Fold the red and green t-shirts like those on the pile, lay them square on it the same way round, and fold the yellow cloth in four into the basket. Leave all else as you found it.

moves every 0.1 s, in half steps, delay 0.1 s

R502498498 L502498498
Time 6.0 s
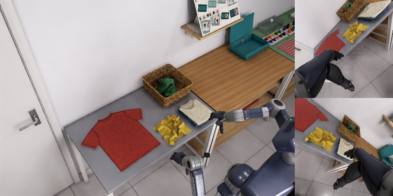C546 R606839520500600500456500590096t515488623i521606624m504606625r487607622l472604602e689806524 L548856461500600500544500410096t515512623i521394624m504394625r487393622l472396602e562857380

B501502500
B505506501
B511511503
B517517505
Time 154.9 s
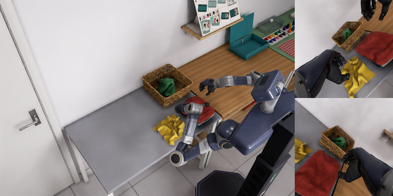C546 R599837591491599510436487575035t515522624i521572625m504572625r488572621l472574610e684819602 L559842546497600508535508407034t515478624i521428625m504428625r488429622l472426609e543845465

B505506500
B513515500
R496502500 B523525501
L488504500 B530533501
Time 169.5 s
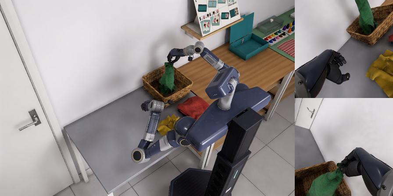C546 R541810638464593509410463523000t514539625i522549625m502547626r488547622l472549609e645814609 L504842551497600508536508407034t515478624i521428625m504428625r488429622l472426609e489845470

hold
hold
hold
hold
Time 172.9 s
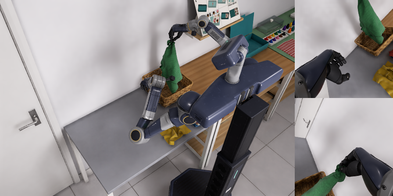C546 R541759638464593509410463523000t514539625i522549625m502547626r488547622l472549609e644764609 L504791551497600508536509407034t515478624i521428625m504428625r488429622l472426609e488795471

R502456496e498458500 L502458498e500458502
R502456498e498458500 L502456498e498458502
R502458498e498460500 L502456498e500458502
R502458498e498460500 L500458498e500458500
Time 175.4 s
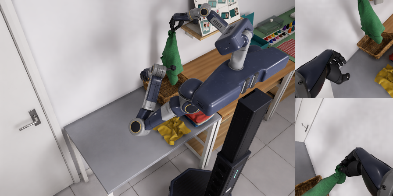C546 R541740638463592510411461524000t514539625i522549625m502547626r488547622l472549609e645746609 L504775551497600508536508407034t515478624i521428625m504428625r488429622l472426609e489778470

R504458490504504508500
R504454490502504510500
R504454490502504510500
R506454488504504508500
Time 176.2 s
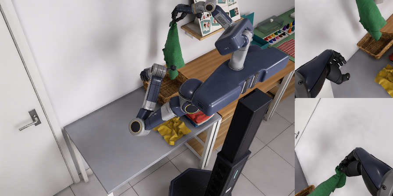C546 R542721635452586516418449527000t514539625i522549625m502547626r488547622l472549609e647740610 L505775551497600508536508407034t515478624i521428625m504428625r488429622l472426609e489778470

R504474492502502506500
R502484494502502504500
hold
R502496498
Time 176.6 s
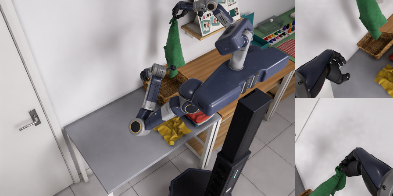C546 R542717634449584518420446528000t514539625i522549625m502547626r488547622l472549609e647739610 L505775551497600508536508407034t515478624i521428625m504428625r488429622l472426609e489778470

hold
hold
hold
hold
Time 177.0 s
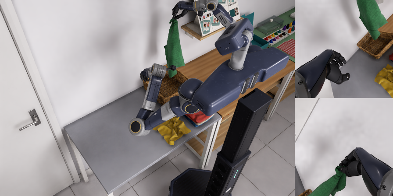C546 R542717634449584518420446528000t514539625i522549625m502547626r488547622l472549609e647739610 L505775551497600508536508407034t515478624i521428625m504428625r488429622l472426609e489778470

hold
hold
hold
B500502500
B500507500
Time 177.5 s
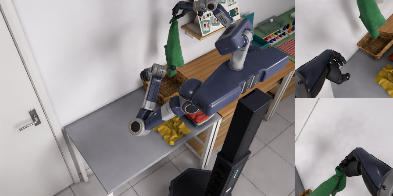C546 R542717634449584518420446528000t514539625i522549625m502547626r488547622l472549609e646739610 L504775551497600508536508407034t515478624i521428625m504428625r488429622l472426609e489778470

B500516500
B500525500
B499533500
B499541500
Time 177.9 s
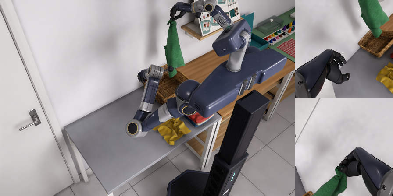C546 R533717627449584517420446528000t514539625i522549625m502547626r488547622l472549609e638739604 L495775544497600508536508407034t515478624i521428625m504428625r488429622l472426609e481778464

B499547500
B499553500
B499557500
B499560500
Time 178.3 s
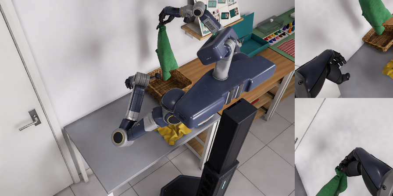C546 R516717615449584518420446528000t514539625i522549625m502547626r488547622l472549609e620739590 L478775532497600508536509407034t515478624i521428625m504428625r488429622l472426609e463778451

B499562501
B499564501
B499563500
B499561500
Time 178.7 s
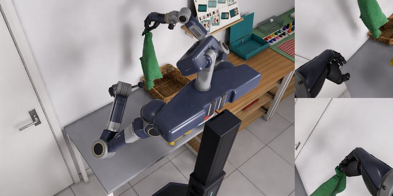C546 R490717596450585518420447528000t514539625i522549625m502547626r488547622l472549609e598739574 L453775513497600508536508407034t515478624i521428625m504428625r488429622l472426609e441778434

L502498498 B499558500
B500554500
B500549500
B499542500
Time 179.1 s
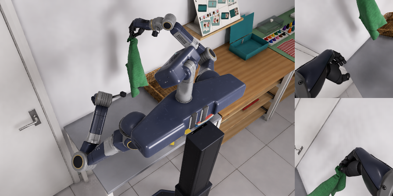C546 R472717582450585518420447528000t514539625i522549625m502547626r488547622l472549609e579739559 L434775499497600508536509407034t515478624i521428625m504428625r488429622l472426609e421778420

B499535500
B500527500
B500519500
B499510500
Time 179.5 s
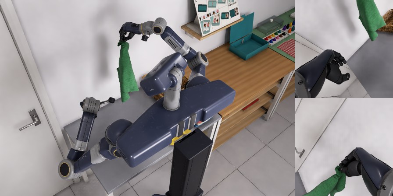C546 R463717576450585518420447528000t514539625i522549625m502547626r488547622l472549609e569740552 L426775493497600508536509407034t515478624i521428625m504428625r488429622l472426609e411777413

hold
hold
hold
hold
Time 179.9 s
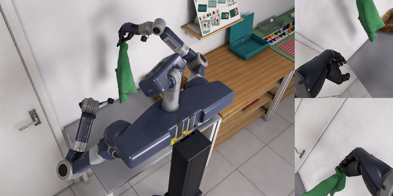C546 R464717576449584517420446528000t514539625i522549625m502547626r488547622l472549609e569739551 L427775493497600508536508407034t515478624i521428625m504428625r488429622l472426609e411777412

hold
hold
hold
hold
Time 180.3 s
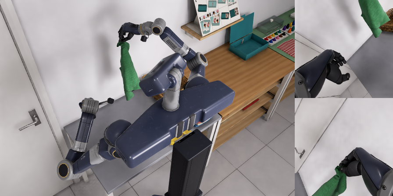C546 R463717575450585518420447528000t514539625i522549625m502547626r488547622l472549609e568739551 L426775493497600508536508407034t515478624i521428625m504428625r488429622l472426609e411778412

hold
hold
hold
hold
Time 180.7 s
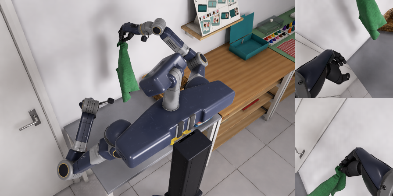C546 R464717576449584517420446528000t514539625i522549625m502547626r488547622l472549609e568739551 L426775493497600508536508407034t515478624i521428625m504428625r488429622l472426609e411778412

hold
hold
hold
hold
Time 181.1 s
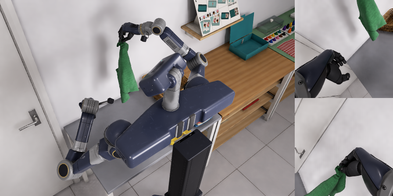C546 R464717576449584518420447528000t514539625i522549625m502547626r488547622l472549609e568739551 L426775493497600508536508407034t515478624i521428625m504428625r488429622l472426609e411778412

hold
hold
hold
hold
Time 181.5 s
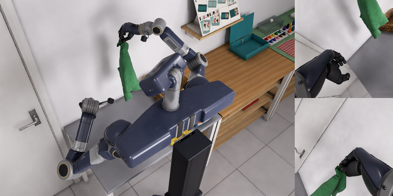C546 R464717576449584517420446528000t514539625i522549625m502547626r488547622l472549609e568739551 L426775493497600508536508407034t515478624i521428625m504428625r488429622l472426609e411778412

hold
hold
hold
hold
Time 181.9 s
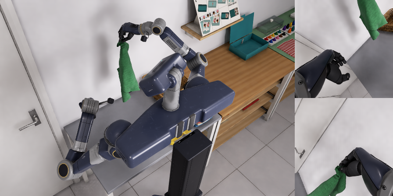C546 R464717576449584517420447528000t514539625i522549625m502547626r488547622l472549609e568739551 L426775493497600508536508407034t515478624i521428625m504428625r488429622l472426609e411778412

hold
hold
hold
hold
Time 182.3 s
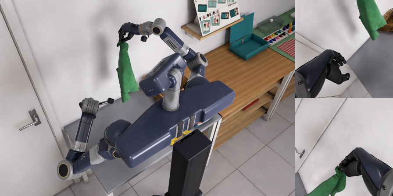C546 R464717576449584517420447528000t514539625i522549625m502547626r488547622l472549609e568739551 L426775493497600508536508407034t515478624i521428625m504428625r488429622l472426609e411778412

hold
hold
hold
hold
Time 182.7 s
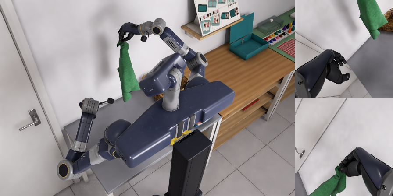C546 R464717576449584517420447528000t514539625i522549625m502547626r488547622l472549609e568739551 L426775493497600508536508407034t515478624i521428625m504428625r488429622l472426609e411778412

hold
hold
hold
hold
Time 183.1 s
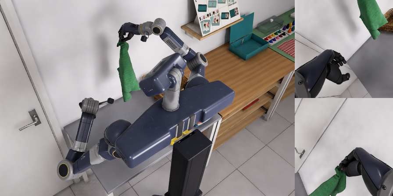C546 R464717576449584517420447528000t514539625i522549625m502547626r488547622l472549609e568739551 L426775493497600508536508407034t515478624i521428625m504428625r488429622l472426609e411778412

hold
hold
hold
hold
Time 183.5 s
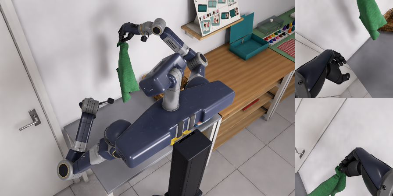C546 R464717576449584517420447528000t514539625i522549625m502547626r488547622l472549609e568739551 L426775493497600508536508407034t515478624i521428625m504428625r488429622l472426609e411778412

hold
hold
L500504500502500496500t500507500i500493500m500493500r500493500l500493500
L498510504502498492500t500515500i500485500m500485500r500487500l500485500
L496520508505498486500t500522500i500478500m500481501r500479500l500479497
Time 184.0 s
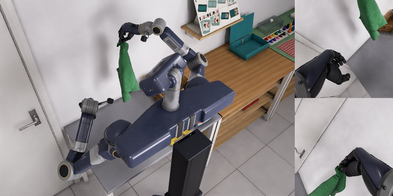C546 R464717576449584517420446528000t514539625i522549625m502547626r488547622l472549609e568739551 L426776493500600509537508407049t515485625i521421625m504421625r487422622l472418609e412779411

L495530514509496480500t500521500i500480500m500480500r500481500l500482496
L493538518511494474500r500486499
L493542524513494470500r500493499
L495546528513494470500
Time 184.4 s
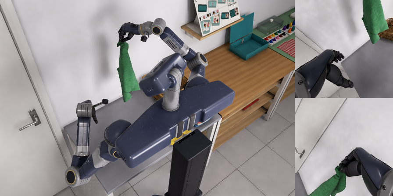C546 R464717576449584517420447528000t514539625i522549625m502547626r488547622l472549609e568739551 L425784498518597516541508409089t515505624i521401625m504401625r487401622l472402606e421789408

L497548530513494470500
L499548532513492470500
L501548534513492470500
L501548538515492471500e540526502
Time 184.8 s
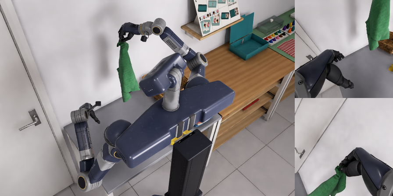C546 R464717576449585518420447528000t514539625i522549625m502547626r488547622l472549609e568739551 L425794506538589527548506412090t515506624i521401625m504401625r487400621l473402606e433797408

L502550540515492471500e538522503
L504550542515492473500
L508546544515492475500
L510544544513492476500
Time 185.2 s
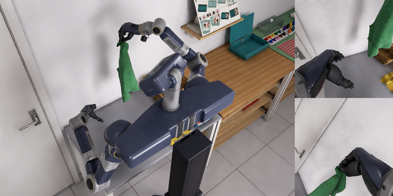C546 R464717576449584518420447528000t514539625i522549625m502547626r488547622l472549609e568739551 L427805517554575538553504416090t515506624i521401625m504401625r487400621l473402606e441801409

L512542547513492476500
L514540549513490478500
L516540549511490480500
L520538549511490480500
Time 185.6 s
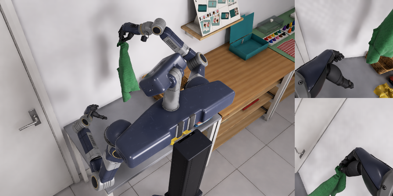C546 R464717576449584518420447528000t514539625i522549625m502547626r488547622l472549609e568739551 L430814528563561548559502419090t515506624i521401625m504401625r487400621l473402606e444803413

L520534549513490482500
L518530545511492484500
L517524537509492486500
L511514526506494492500
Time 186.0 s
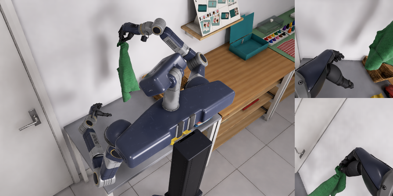C546 R464717576449584518420447528000t514539625i522549625m502547626r488547622l472549609e568739551 L434820539567549556564500423090t515506624i521401625m504401625r487400621l473402606e445804417

L509508514504496496500
L506502504
L502500498
hold
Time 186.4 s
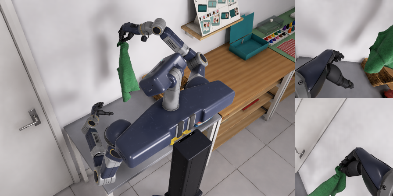C546 R464717576449584518420446528000t514539625i522549625m502547626r488547622l472549609e568739551 L435821541567547558565500424090t515506624i521401625m504401625r487400621l473402606e446804418

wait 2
L506498502
L510498506
L518498513
L525498517
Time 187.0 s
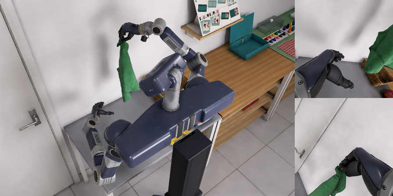C546 R464717576449584517420446528000t514539625i522549625m502547626r488547622l472549609e568739551 L436821542567547558565500424090t515506624i521401625m504401625r487400621l473402606e445804419

L533498523e485492515
L535498527500500500500
L535498527
L537498527
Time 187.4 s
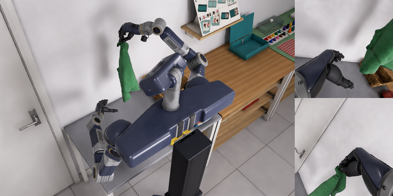C546 R464717576449584517420446528000t514539625i522549625m502547626r488547622l472549609e568739551 L443821548567547557565500424090t515506624i521401625m504401625r487400621l473402606e443802422

L537498527
L537498527
L537500527500500498500
L537500527
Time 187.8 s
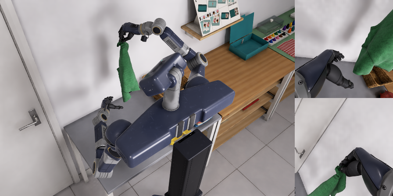C546 R464717576449584517420446528000t514539625i522549625m502547626r488547622l472549609e568739551 L451821555567547557565500424090t515506624i521401625m504401625r487400621l473402606e443801428

L535500527
L535502527
L531504525
L527502521
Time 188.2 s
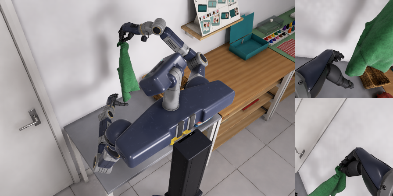C546 R464717576449584518420446528000t514539625i522549625m502547626r488547622l472549609e568739551 L459822562568546557565499424090t515506624i521401625m504401625r487400621l473402606e443800434

L520502513
L512500506
L506500500
hold
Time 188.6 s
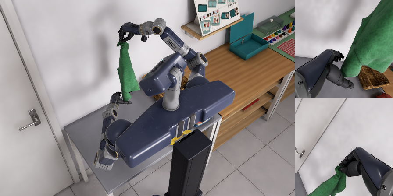C546 R464717576449584517420446528000t514539625i522549625m502547626r488547622l472549609e569739551 L463823565567547557565499424090t515506624i521401625m504401625r487400621l473402606e444800437

hold
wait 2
Lt500496500i500504500m500504500r500505500l500504502
Lt500495500i500505500m500505500l500505502
Lt500496500i500505500m500505500r500506500l500505502
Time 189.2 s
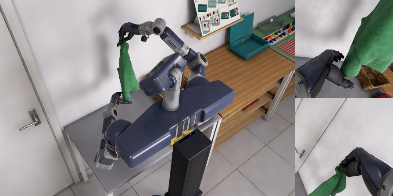C546 R464717576449584517420446528000t514539625i522549625m502547626r488547622l472549609e569739551 L463823565567546557565499424085t515503625i521404625m504403625r487403621l473405607e444800437

Lt500496500i500505500m500505500r500506500l500503501
Lt500496500i500505500m500505500r500506500l500508501
Lt500496500i500505500m500505500r500506500l500508501
Lt500496500i500505500m500505500r500505500l500506500
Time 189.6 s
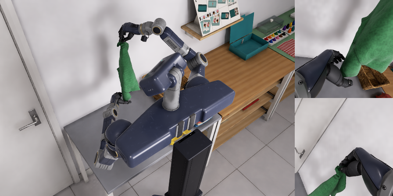C546 R464717576449584517420446528000t514539625i522549625m502547626r488547622l472549609e569739551 L463823565567546557565499424073t515498625i521410625m504410625r487411621l473413609e444800437

Lt500496500i500505500m500505500r500505500l500505500
Lt500496500i500505500m500505500r500505500l500505500
Lt500496500i500505500m500505500r500505500l500506500
Lt500496500i500505500m500505500r500505500l500506500
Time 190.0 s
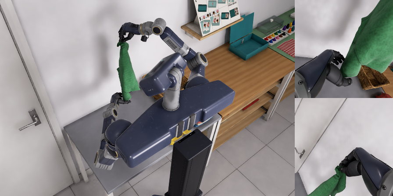C546 R464717576449584517420446528000t514539625i522549625m502547626r488547622l472549609e569739551 L463823565567546557565499424062t515493625i521417625m504416625r488417621l473420609e444800437

Lt500496500i500505500m500505500r500505500l500506500
Lt500496500i500505500m500505500r500505500l500505500
Lt500495500i500505500m500505500r500505500l500505500
Lt500495500i500505500m500505500r500505500l500505500
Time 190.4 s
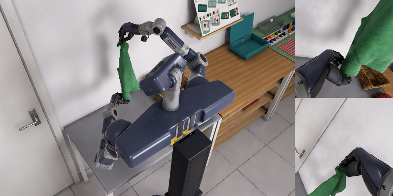C546 R464717576449584517420446528000t514539625i522549625m502547626r488547622l472549609e569739551 L463823565567546557565499424050t515488625i521423625m504422625r488424621l473428609e444800437

Lt500495500i500505500m500505500r500505500l500505500
Lt500495500i500505500m500505500r500505500l500505500
Lt500495500i500505500m500505500r500505500l500505500
Lt500494500i500505500m500505500r500505500l500505500
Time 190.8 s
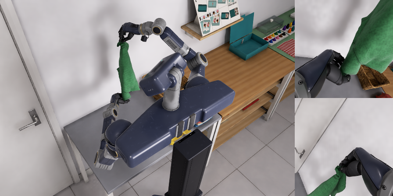C546 R464717576449584517420446528000t514539625i522549625m502547626r488547622l472549609e569739551 L463823565567546557565499424038t515482625i521430625m504429625r488430621l472434609e444800437

Lt500494500i500505500m500505500r500505500l500505500
Lt500494500i500505500m500505500r500505500l500505500
Lt500494500i500505500m500505500r500505500l500505500
Lt500494500i500505500m500505500r500505500l500505500
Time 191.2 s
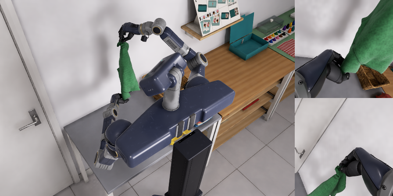C546 R464717576449584517420446528000t514539625i522549625m502547626r488547622l472549609e569739551 L463823565567546557565499424024t515475625i521436625m504435625r488437621l472441609e444800437

Lt500494500i500505500m500505500r500505500l500505500
Lt500494500i500506500m500505500r500505500l500505500
Lt500494500i500506500m500505500r500505500l501505500
Lt500494500i500506500m500505500r500505500l501505500
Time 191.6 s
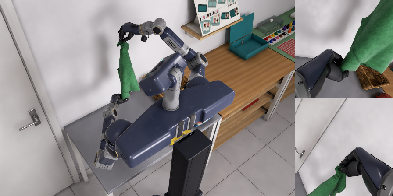C546 R464717576449584517420446528000t514539625i522549625m502547626r488547622l472549609e569739551 L463823565567546557565499424010t515468625i521443626m504442625r488443622l472447609e444800437

Lt500494500i500506500m500505500r500505500
Lt499494500i500506499m500506500r500505500
Lt499494499i500506498m500506499r500505500
Lt500492499m500506499r500505500
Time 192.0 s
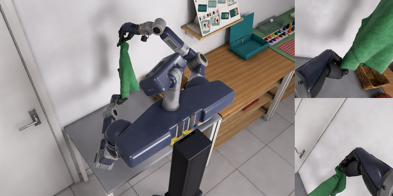C546 R464717576449584517420446528000t514539625i522549625m502547626r488547622l472549609e569739551 L463823565567546557565499424000t515462625i521448626m504449626r487449622l473451609e444800437

Lt500493499i500503499m500501499r500503500
Lt502485495i499508497m501503498
Lt503475489i498514494m501507496
Lt504468484i497519492m501509495
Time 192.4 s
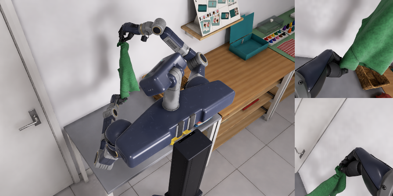C546 R464717576449584517420446528000t514539625i522549625m502547626r488547622l472549609e569739551 L463823565567546557565499424000t515460625i522448626m504449626r487453622l473452609e444800437

Lt504469485
Li497518492m501509496
hold
hold
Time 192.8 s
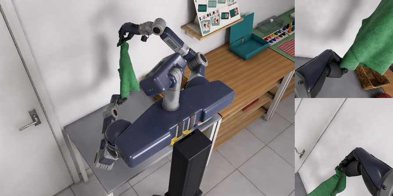C546 R464717576449584517420446528000t514539625i522549625m502547626r488547622l472549609e569739551 L463823565567546557565499424000t514459625i522449626m504450625r487453622l473452609e444800437

hold
hold
hold
hold
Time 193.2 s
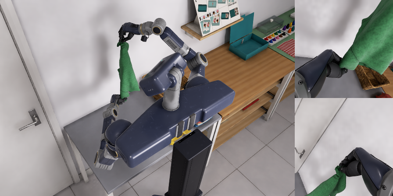C546 R464717576449584517420446528000t514539625i522549625m502547626r488547622l472549609e569739551 L463823565567546557565499424000t514459625i522449626m504450626r487453622l473452609e444800437

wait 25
L496496494
R502500496 L492496492
L488496488500502502500
R502500498498500500500 L483494481
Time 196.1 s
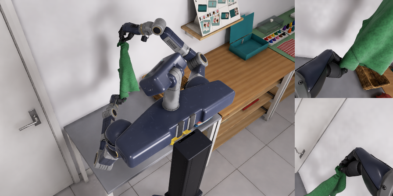C546 R464717576449584517420446528000t514539625i522549625m502547626r488547622l472549609e569740551 L461822564567547557565500424000t514459625i522449626m504450626r487453622l473452609e443800435

R504502498 L473490475e483498483
R506504498496500500500 L467488471500502502500
R508506498496500500500 L461486468502502504500
R508508498494500500500 L461486466502502504500
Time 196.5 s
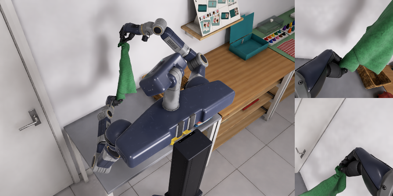C546 R465719576449585515420447530000t514539625i522549625m502547626r488547622l472549609e569741551 L454820558567548557564501423000t514459625i522449626m504450626r487453622l473452609e441800430

R508510496494500500500 L459484464500502504500
R508510498494500498500 L459484464500502504500
R510512498494500498500 L459482466500504504500
R510512498492500500500 L459480466
